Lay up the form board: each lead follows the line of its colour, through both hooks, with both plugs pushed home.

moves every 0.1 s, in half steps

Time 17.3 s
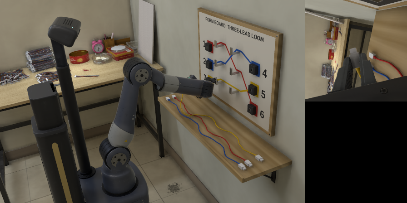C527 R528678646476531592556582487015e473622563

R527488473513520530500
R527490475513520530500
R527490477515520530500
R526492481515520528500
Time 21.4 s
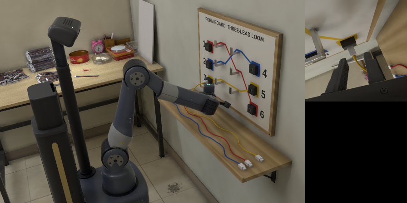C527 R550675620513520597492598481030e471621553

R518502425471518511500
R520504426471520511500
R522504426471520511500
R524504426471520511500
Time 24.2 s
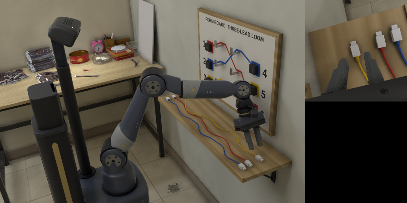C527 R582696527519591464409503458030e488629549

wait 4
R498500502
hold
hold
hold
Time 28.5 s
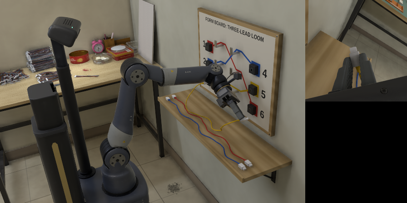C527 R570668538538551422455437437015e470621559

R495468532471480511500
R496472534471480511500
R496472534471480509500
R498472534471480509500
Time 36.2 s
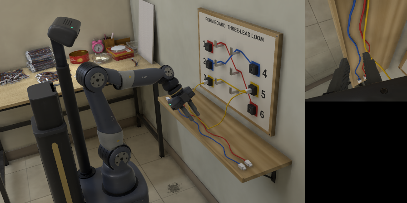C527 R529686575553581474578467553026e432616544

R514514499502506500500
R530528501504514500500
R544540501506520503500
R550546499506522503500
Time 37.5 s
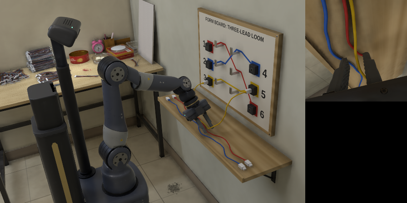C527 R543702573546583469586466538023e450616555

R500500500500500500477
hold
hold
hold
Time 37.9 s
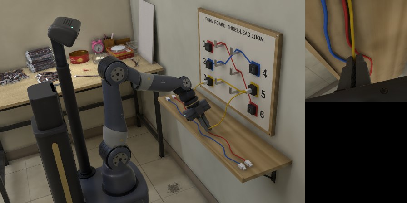C527 R544702573546583469586466538003e450616555

hold
hold
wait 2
R487478505502500498500
R475454511507498495500
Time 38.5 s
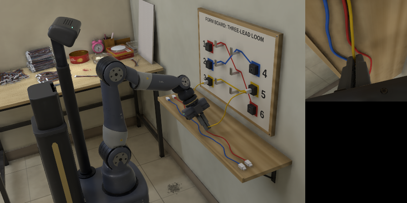C527 R542699574547583470586465538003e449616554

R464432518509496493500
R461418526511494491500
R472414537517492488500
R487414547522490484500
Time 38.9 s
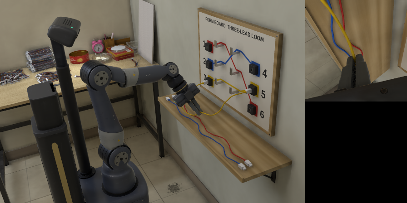C527 R535682581556581482580453538003e436615546

R504424555524490482500
R516432558526488481500
R522438559526488481500
R522440559526486479500
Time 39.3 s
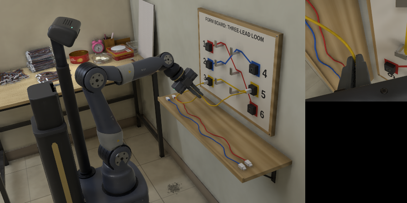C527 R538667593567574502569436534003e431616543

R524440559528486479500
R526442555528488479500
R541454551526488481500
R555464548526488481500
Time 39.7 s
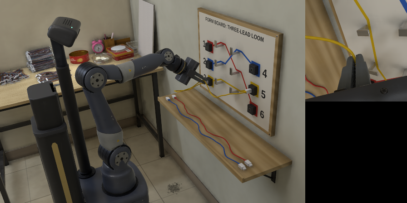C527 R546656605577560522555421525003e432616543

R566478541524490482500
R569488533520490484500
R564496527511494489500
R554500522
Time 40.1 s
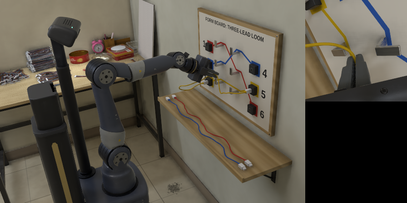C527 R558653612580550533546413519003e440615549

R541504516
R528508505498500500500
R515512493492494495500
R507520487485490492500
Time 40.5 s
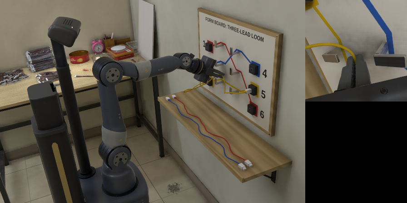C527 R565656613580549533544413523003e446615553

R501524486479488492500
R499526492479486492500
R498526496479486492500
R495526491481488492500
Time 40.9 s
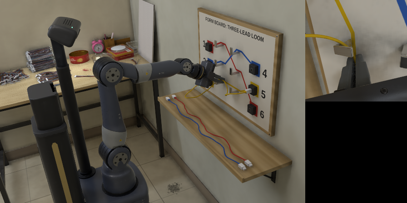C527 R565662612580550533535416541003e446615553

R477514473488492495500
R457500451
R450486437502498502500
R461476430505496507500
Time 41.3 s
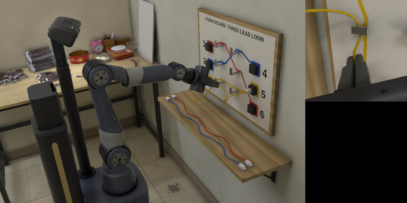C527 R557661601579550535533417544003e437615548

R495462429507494509500
R530456439509492509500
R558468468509490507500
R569486495508492505500
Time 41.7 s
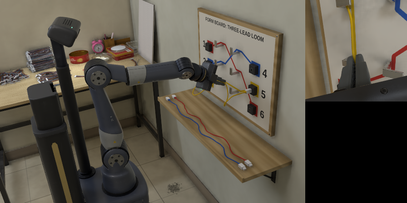C527 R562654591574552542535416541003e437615549

R565500515504492502500
R548508525502490500500
R521514526508490503500
R498520524514492505500
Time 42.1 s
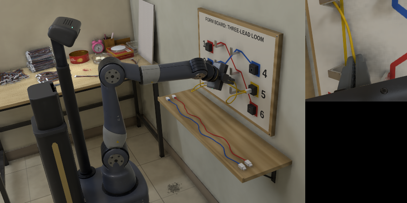C527 R572655596570552549535415540003e449616551

R491526513515498508500
R492534503517506510500
R494536497517510510500
R494534497515510508529
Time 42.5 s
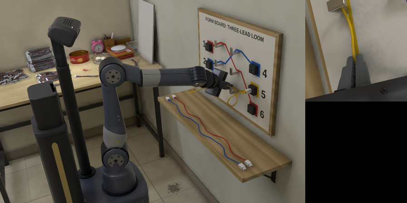C527 R571662597568550554541413529003e450616551

R496522498510506505500
hold
hold
hold
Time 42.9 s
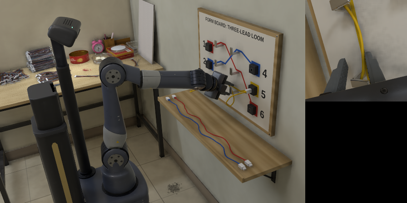C527 R571665597568549554543413524032e450616551

hold
R498496500
R494482497
R490468495
R483468488
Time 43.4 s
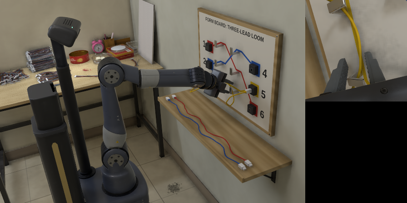C527 R569662597568549554543413524032e448616551

R476474479
R463472470
R457468465
R470478477
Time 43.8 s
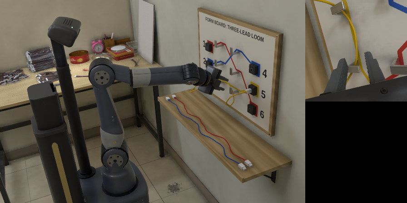C527 R562655591568549554543413524032e440615549

hold
R500500498
hold
R498500502500500502497
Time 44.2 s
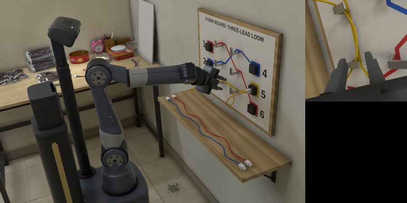C527 R561655590568549554543413524032e438615549

R484504518499498508500
R464510536498496516500
R446516555498494524500
R435520568497492530500
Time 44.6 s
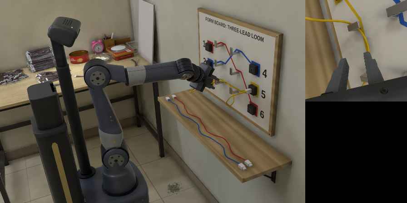C527 R552657599559559555554420527029e436615549

R430524575495492532500
R428526575494494534500
R430526575494496534500
R432530575493496531500
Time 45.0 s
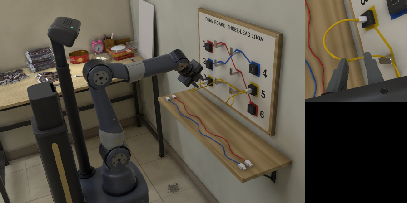C527 R537663616541573554571437532029e437615548

R434534576493496531500
R436536574493496531500
R438540574491498531500
R440544574491498531500
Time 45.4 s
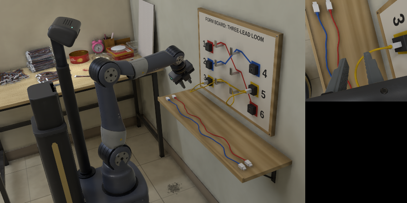C527 R523672632522584549582457537029e443615552

R442548574491498531500
R446552573491500531500
R448556571489500531500
R449558569489500529500
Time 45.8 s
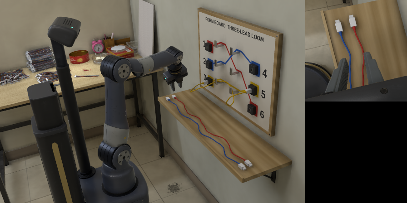C527 R512684648501591542590480540029e453617562

R451560567489502527500
R455558564489502527500
R467548551492502521500
R476534534494502516500
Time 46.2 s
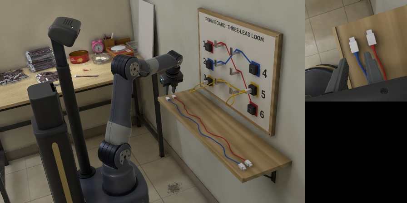C527 R503695661486593535592499539029e461621575

R486516517
hold
hold
hold
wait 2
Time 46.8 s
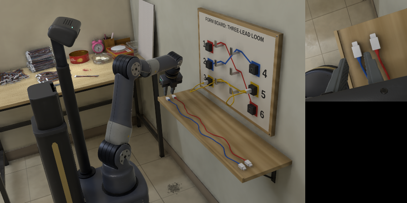C527 R502697663484592535592501538029e462622578

R502498496
hold
R500498498
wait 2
R495522506500500498500
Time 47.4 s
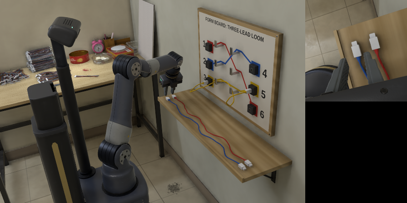C527 R503696662484592535592501538029e462622577

R492544515500500496500
R492546515500500496500
R495532512
R496516504
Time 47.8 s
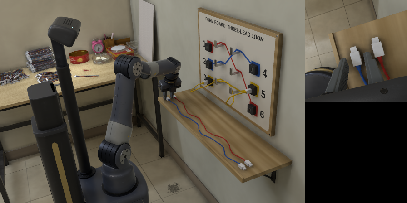C527 R501705666487593535592499538029e463624581

hold
R498498498
R500498498500500500471
hold
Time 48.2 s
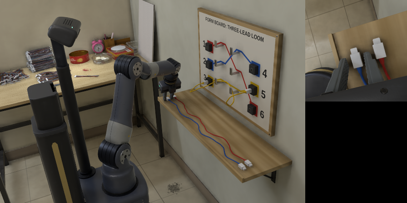C527 R501706666487593535592499538028e463624581

hold
hold
hold
hold
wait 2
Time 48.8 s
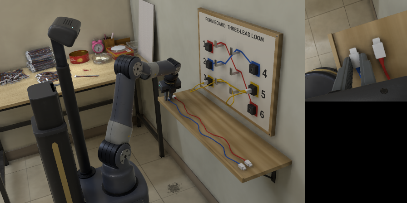C527 R501706666487593535592499538015e463624581

R497474494
R495450489502502504500
R497440486507510513500
R501442486510520521500
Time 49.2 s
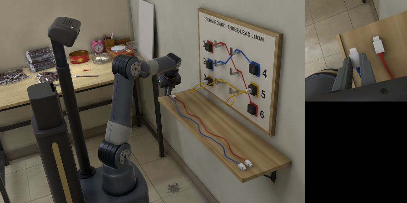C527 R500696664483591538594504533015e461622577

R504448484509524525500
R506452484511524525500
R510456483513524528500
R514458481511524527500
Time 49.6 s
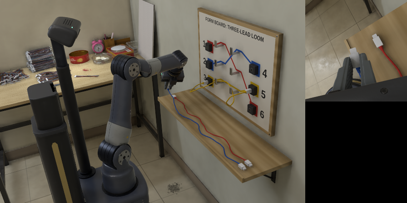C527 R502687661475584549596518519015e461621572

R516458482511524525500
R516458480511524525500
R518460480511524527500
R518460480513524528500
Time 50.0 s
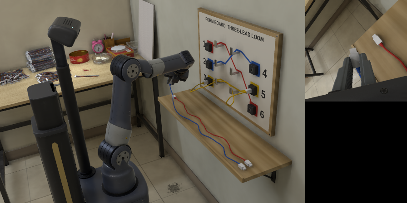C527 R506677656468572562592539502015e461620568

R520460478513524528500
R523460476511524527500
R522460478511524527500
R524460478511524527500
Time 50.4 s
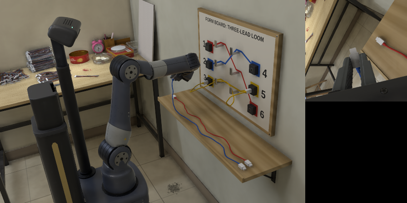C527 R511669652467559574581557491015e461619563

R527462477511522527500
R529464475511522527500
R531464475511524527500
R531466475511526525500
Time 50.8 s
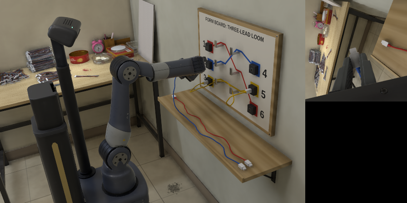C527 R517661647470546584566574483015e461618560

R533468477511526525500
R537470478511524525500
R538474480513524528500
R538478482513524528500
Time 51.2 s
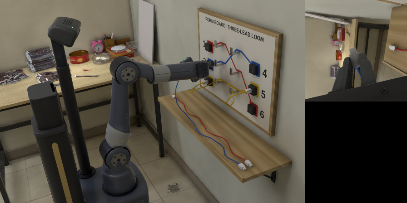C527 R525655642479532592546587480015e461618558

R540480484513524528500
R540484486513522526500
R539490490515520526500
R541492492517520528500
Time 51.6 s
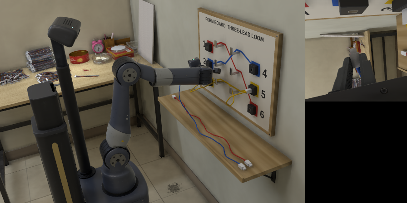C527 R534652640489519598524596484015e463618557

R538494498519518528500
R538498500521516528500
R536500500519514526500
R530500499516512522500
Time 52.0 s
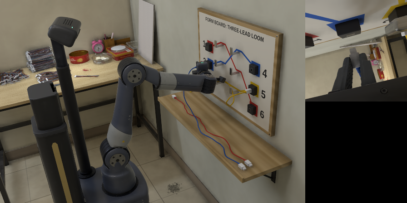C527 R542652640498503600503600497015e468620558

R516500500511506511500
hold
hold
R498498500
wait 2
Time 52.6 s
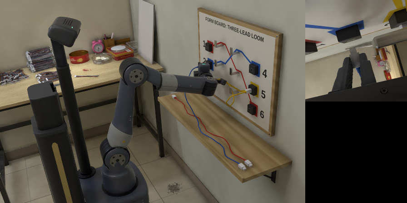C527 R543652640499500600500600500015e469620558

R498498500
R496498500
hold
hold
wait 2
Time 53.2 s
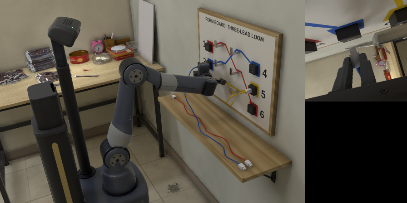C527 R543652640499500600500600500015e469620558

R510502501
R520504504500500498500
R522502504
R517498506
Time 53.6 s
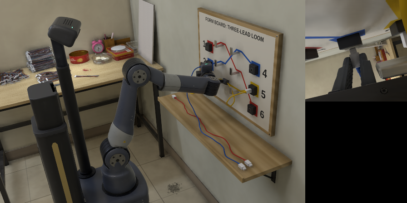C527 R546652641499500600501600500015e472622559

R516498506
R517498508
R521500510
R525500511
